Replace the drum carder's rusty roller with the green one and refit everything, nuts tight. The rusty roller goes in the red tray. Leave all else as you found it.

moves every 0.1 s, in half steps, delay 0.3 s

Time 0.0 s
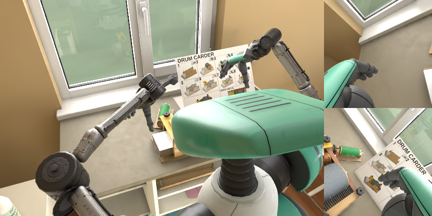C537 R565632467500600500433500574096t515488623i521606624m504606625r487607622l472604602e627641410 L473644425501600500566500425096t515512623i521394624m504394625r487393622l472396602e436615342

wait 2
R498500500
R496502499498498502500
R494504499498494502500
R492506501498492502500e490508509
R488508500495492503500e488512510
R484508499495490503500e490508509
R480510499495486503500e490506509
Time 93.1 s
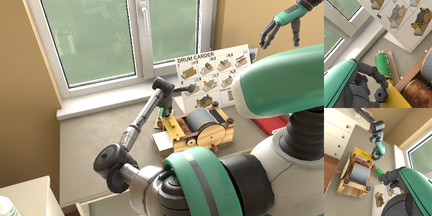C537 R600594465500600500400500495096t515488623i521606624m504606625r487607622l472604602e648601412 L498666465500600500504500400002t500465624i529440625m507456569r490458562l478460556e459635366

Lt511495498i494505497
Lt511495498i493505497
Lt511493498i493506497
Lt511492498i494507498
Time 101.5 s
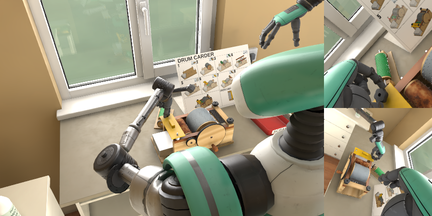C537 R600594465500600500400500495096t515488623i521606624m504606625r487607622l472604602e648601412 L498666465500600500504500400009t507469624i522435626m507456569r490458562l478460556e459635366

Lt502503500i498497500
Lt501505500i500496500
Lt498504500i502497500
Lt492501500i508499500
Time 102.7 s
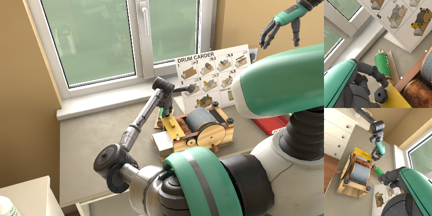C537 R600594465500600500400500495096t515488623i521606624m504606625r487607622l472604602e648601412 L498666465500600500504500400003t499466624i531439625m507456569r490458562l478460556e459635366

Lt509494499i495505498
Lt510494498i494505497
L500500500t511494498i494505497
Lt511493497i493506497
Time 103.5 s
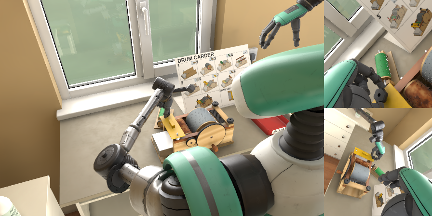C537 R600594465500600500400500495096t515488623i521606624m504606625r487607622l472604602e648601412 L498666465500600500504500400010t510470624i519434626m507456569r490458562l478460556e459635366

Lt501505500i499496500
Lt499505500i500496500
Lt495503500i505498500
Lt488498500i511502500
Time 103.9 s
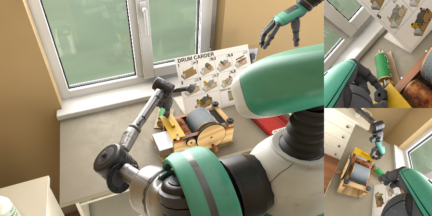C537 R600594465500600500400500495096t515488623i521606624m504606625r487607622l472604602e648601412 L498666465500600500504500400013t515471624i515432626m507456569r490458562l478460556e459635366

Lt485494500i515506500
Lt487492500i512507500
Lt495492500i504508499
Lt503490499i497509498
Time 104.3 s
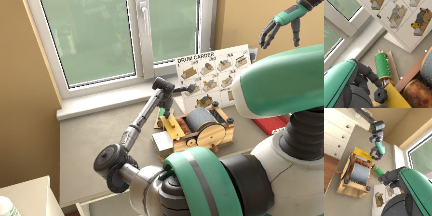C537 R600594465500600500400500495096t515488623i521606624m504606625r487607622l472604602e648601412 L498666465500600500504500400016t506474624i523431626m507456569r490458562l478460556e459635366

Lt508489499i494510498
Lt509493500
Lt509494500i496505499
Lt509494499i495505498
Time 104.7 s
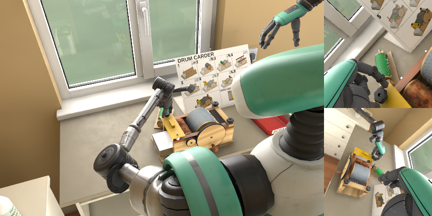C537 R600594465500600500400500495096t515488623i521606624m504606625r487607622l472604602e648601412 L498666465500600500504500400002t499465624i529440625m507456569r490458562l478460556e459635366

Lt510494499i495505498
Lt511494498i494505497
Lt512493497i494505497
Lt512492497i494506497
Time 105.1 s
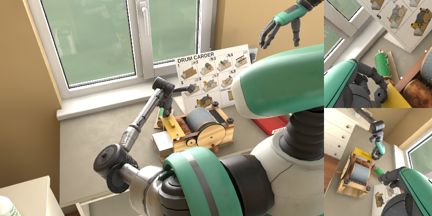C537 R600594465500600500400500495096t515488623i521606624m504606625r487607622l472604602e648601412 L498666465500600500504500400004t502467624i526439626m507456569r490458562l478460556e459635366

Lt510491497i494508498
Lt508490497
Lt503501500i497499500
Lt501504500i499497500
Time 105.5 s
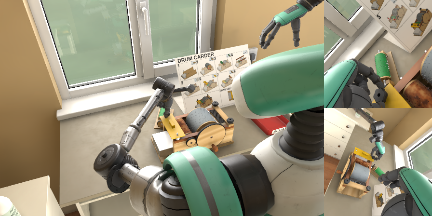C537 R600594465500600500400500495096t515488623i521606624m504606625r487607622l472604602e648601412 L498666465500600500504500400010t511470624i520434625m507456569r490458562l478460556e459635366

Lt500505500i499496500
Lt496504500i502497500
Lt490500500i508500500
Lt485496500i513504500
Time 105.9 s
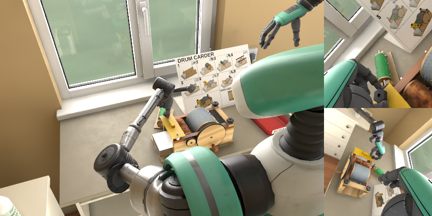C537 R600594465500600500400500495096t515488623i521606624m504606625r487607622l472604602e648601412 L498666465500600500504500400014t515473624i515431626m507456569r490458562l478460556e459635366

Lt486492500i514507500
Lt493492500i508508500
Lt501491500i501508499
Lt507490499i495510498
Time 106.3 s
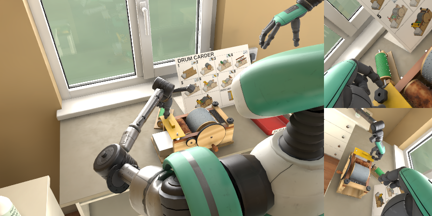C537 R600594465500600500400500495096t515488623i521606624m504606625r487607622l472604602e648601412 L498666465500600500504500400014t503473624i526432626m507456569r490458562l478460556e459635366

Lt508490498i494510497
Lt508494499i495506498
Lt509495499
Lt510495499i495505498
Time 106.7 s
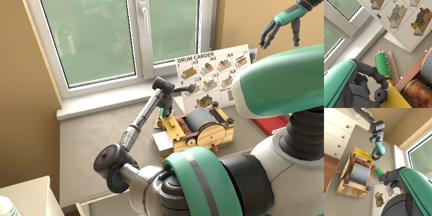C537 R600594465500600500400500495096t515488623i521606624m504606625r487607622l472604602e648601412 L498666465500600500504500400002t500465624i529441625m507456569r490458562l478460556e459635366

Lt510494499i494505498
Lt510493498i493505497
Lt511493497i493506497
Lt510492497i494507497
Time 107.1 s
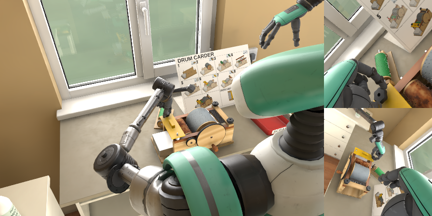C537 R600594465500600500400500495096t515488623i521606624m504606625r487607622l472604602e648601412 L498666465500600500504500400005t503468624i526438626m507456569r490458562l478460556e459635366

Lt509491497i495509498
hold
Lt502502500i498498500
Lt500505500i499496500
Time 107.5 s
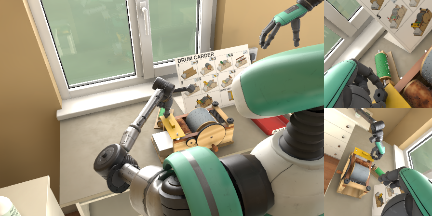C537 R600594465500600500400500495096t515488623i521606624m504606625r487607622l472604602e648601412 L498666465500600500504500400011t512471624i518434625m507456569r490458562l478460556e459635366

Lt498505500i501496500
Lt493502500i506498500
Lt487498500i512502500
Lt485493500i515506500
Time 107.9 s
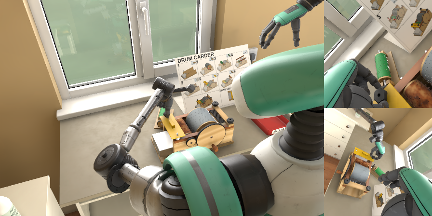C537 R600594465500600500400500495096t515488623i521606624m504606625r487607622l472604602e648601412 L498666465500600500504500400017t515474624i515430626m507456569r490458562l478460556e459635366

Lt490492500i511508500
Lt497491500i503508499
Lt505490499i497510498
Lt508490499i494510497
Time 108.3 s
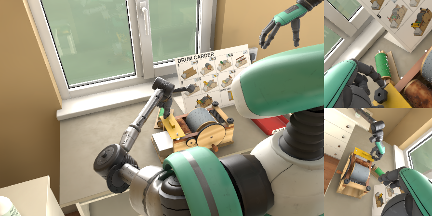C537 R600594465500600500400500495096t515488623i521606624m504606625r487607622l472604602e648601412 L498666465500600500504500400012t500471624i529433626m507456569r490458562l478460556e459635366

Lt509494499i495507498
hold
Li496506498
Lt509494499i496505498
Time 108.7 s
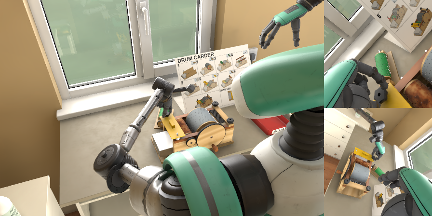C537 R600594465500600500400500495096t515488623i521606624m504606625r487607622l472604602e648601412 L498666465500600500504500400002t501465624i529440625m507456569r490458562l478460556e459635366

Lt509494499i495505498
Lt510494499i495506498
Lt509493498i495506497
Lt509492498
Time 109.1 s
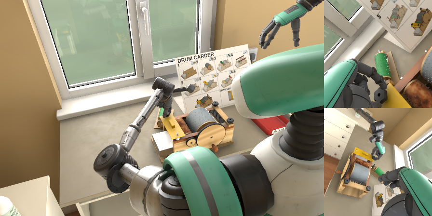C537 R600594465500600500400500495096t515488623i521606624m504606625r487607622l472604602e648601412 L498666465500600500504500400006t504467624i526438626m507456569r490458562l478460556e459635366

Li496507498
Lt501501499i499499500
Lt499504499i501496500
Lt498504500i502496500
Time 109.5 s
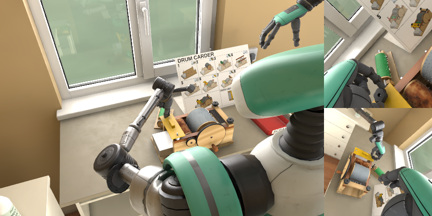C537 R600594465500600500400500495096t515488623i521606624m504606625r487607622l472604602e648601412 L498666465500600500504500400009t508470624i522435625m507456569r490458562l478460556e459635366

Lt496502500i503498500
Lt493499500i506501500
Lt491495500i508504500
Lt492494500i507506500
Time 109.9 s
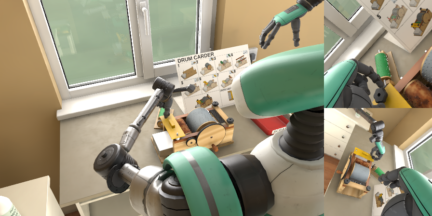C537 R600594465500600500400500495096t515488623i521606624m504606625r487607622l472604602e648601412 L498666465500600500504500400015t507474624i523431626m507456569r490458562l478460556e459635366

Lt498493500i503506500
Lt504492500i498508499
Lt508490499i494510498
Lt509493500i494508498
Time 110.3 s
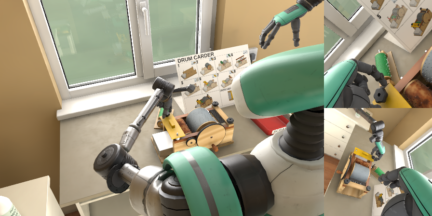C537 R600594465500600500400500495096t515488623i521606624m504606625r487607622l472604602e648601412 L498666465500600500504500400007t497468624i532436626m507456569r490458562l478460556e459635366

hold
Li497506498
Li497506498
Lt507493499
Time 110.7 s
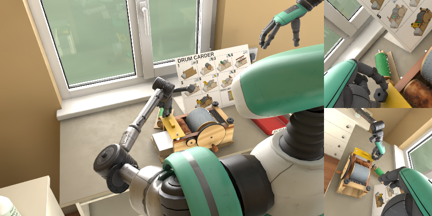C537 R600594465500600500400500495096t515488623i521606624m504606625r487607622l472604602e648601412 L498666465500600500504500400002t501465624i528440625m507456569r490458562l478460556e459635366

Lt508493499
Li497506498
Li497506498
Lt507493499
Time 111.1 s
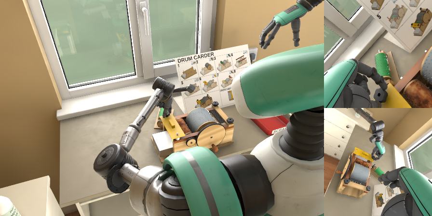C537 R600594465500600500400500495096t515488623i521606624m504606625r487607622l472604602e648601412 L498666465500600500504500400003t501466624i528440626m507456569r490458562l478460556e459635366

Lt505491498i497508497
Lt502494499i499504498
Lt498499500i502499500
Lt496502500i504496500
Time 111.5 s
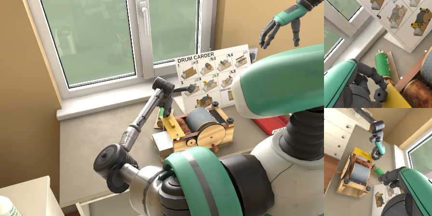C537 R600594465500600500400500495096t515488623i521606624m504606625r487607622l472604602e648601412 L498666465500600500504500400004t503467624i527439626m507456569r490458562l478460556e459635366

Lt499504500i501495500
Lt505506500i495493500
Lt512507500i489493500
Lt514505499i487495500
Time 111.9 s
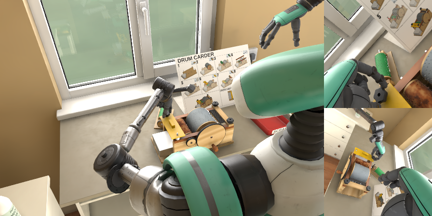C537 R600594465500600500400500495096t515488623i521606624m504606625r487607622l472604602e648601412 L498666465500600500504500400008t499469624i530436625m507456569r490458562l478460556e459635366

Lt498499500i501501500
Lt501501500i498501500m500501503r500501502l500500501
Lt504502500i497500500m500501505r500502504l501501503
Lt507500500i494497500l501501503
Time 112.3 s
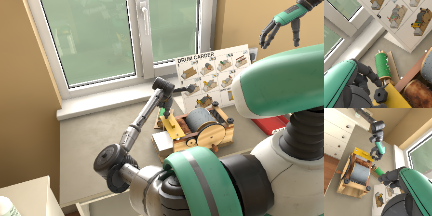C537 R600594465500600500400500495096t515488623i521606624m504606625r487607622l472604602e648601412 L498666465500600500504500400017t511474624i519429626m507456569r490458562l478460556e459635366

Lt504494500i497503500
Lt501495500i499505500l500500501
Lt501495500
Lt500499500i500502500
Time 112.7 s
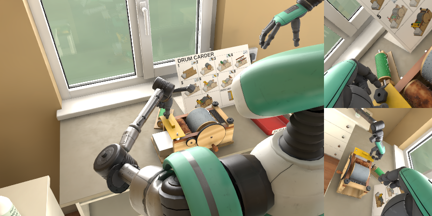C537 R600594465500600500400500495096t515488623i521606624m504606625r487607622l472604602e648601412 L498666465500600500504500400015t514473624i515429626m507457574r490460566l479461559e459635366

Lt501495498i501506498m500500499r500500499l500500499
Lt501493498i501508498m500500497r500500497l501500497
Lt501493498i501509498
Lm500500497r500500497l501499497
Lm500500497r500500497
Lm500500497l500500498
Lm500500497r500500497l500500498
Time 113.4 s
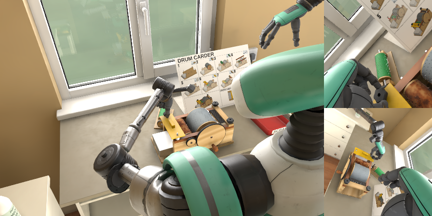C537 R600594465500600500400500495096t515488623i521606624m504606625r487607622l472604602e648601412 L498666465500600500504500400011t515470624i515432625m507457572r490460563l479461557e459635366

hold
Lm500500497r500499498l500499498
hold
hold
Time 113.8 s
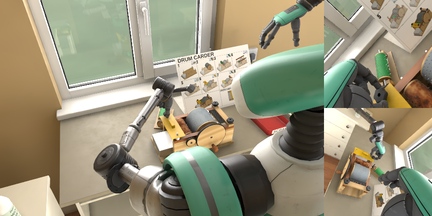C537 R600594465500600500400500495096t515488623i521606624m504606625r487607622l472604602e648601412 L498666465500600500504500400011t515470624i515432625m507456567r490460559l479460554e459635366

Lm500499499r499499499
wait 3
Li501506499m500500501r500500501l500500501
Lt500502500i500498500m500500502r500500502
Lt499505500i500495500m500500503l500501502
Lt495504500i504497500m500500503r500501502l501501502
Lt489500500i511500500r500501502
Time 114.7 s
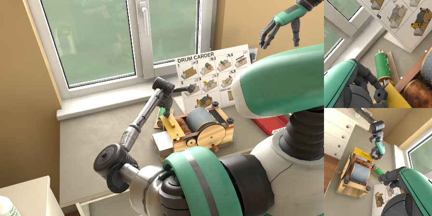C537 R600594465500600500400500495096t515488623i521606624m504606625r487607622l472604602e648601412 L498666465500600500504500400012t515471624i515432626m507456566r490459559l478459553e459635366

Lt485495500i515505500m500500502r500500502l501500502
Lt487492500i513507500r500500502
Lt494492500i505508500m500500502
Lt502491500i498509499r500500501l500500501
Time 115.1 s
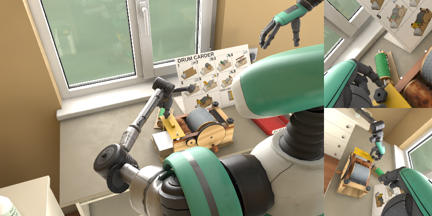C537 R600594465500600500400500495096t515488623i521606624m504606625r487607622l472604602e648601412 L498666465500600500504500400015t504473624i526430626m507456569r490459561l479460555e459635366

Lt507490499i494510498r500500501
Lt509493500
Lt508495500i496504499m500500501
Lt509496499i496503498
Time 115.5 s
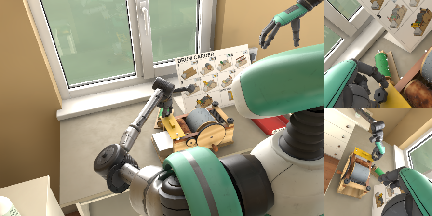C537 R600594465500600500400500495096t515488623i521606624m504606625r487607622l472604602e648601412 L498666465500600500504500400001t499464624i529440625m507456571r490459563l479460557e459635366

Lt510496499i495503498
Lt511495498i494503498r500500501l501500501
Lt511495498i493504498
Lt511494498i493505498
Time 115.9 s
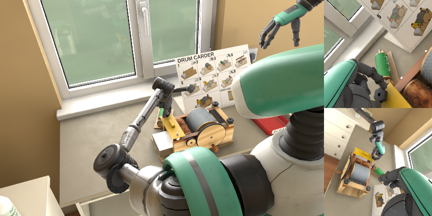C537 R600594465500600500400500495096t515488623i521606624m504606625r487607622l472604602e648601412 L498666465500600500504500400005t503467624i526438625m507456571r490459563l478460557e459635366

Lt511493498i494506498
Lt509492498
Lt505500499i497499500
Lt503503499i498497500
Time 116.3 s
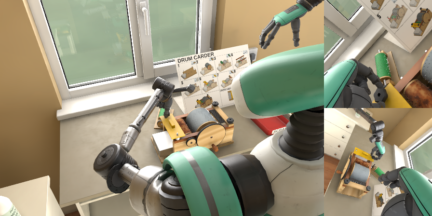C537 R600594465500600500400500495096t515488623i521606624m504606625r487607622l472604602e648601412 L498666465500600500504500400011t511470624i517433625m507456571r490459564l479460558e459635366

Lt502504500i498495500
Lt498503500i501497500
Lt491501500i508499500
Lt485496500i515504500
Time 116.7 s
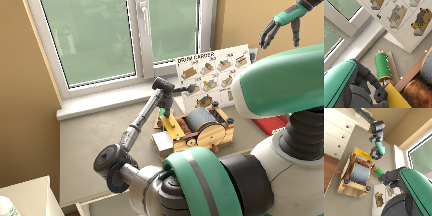C537 R600594465500600500400500495096t515488623i521606624m504606625r487607622l472604602e648601412 L498666465500600500504500400015t516473624i514430625m507456572r490459564l479460558e459635366

Lt484493500i515507500
Lt490492500i509508500
Lt499491500i501508499
Lt506490499i496509498
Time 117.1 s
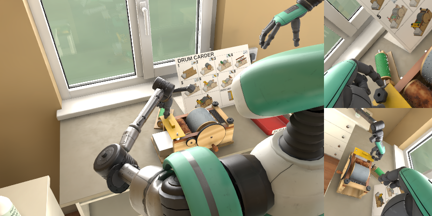C537 R600594465500600500400500495096t515488623i521606624m504606625r487607622l472604602e648601412 L498666465500600500504500400012t501471624i529432626m507456572r490459564l479460558e459635366

Lt508491499i495509498
Lt508494500i496505499
Lt508495500i496504499
Lt509495499i495503498
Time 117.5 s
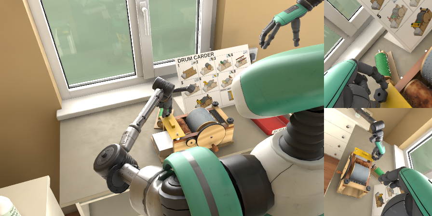C537 R600594465500600500400500495096t515488623i521606624m504606625r487607622l472604602e648601412 L498666465500600500504500400001t500464624i529440625m507456572r490459564l479460558e459635366

Lt510495498i494503498
Lt511495498i493503498
Lt512494498i493504499
Lt512493498i494506498
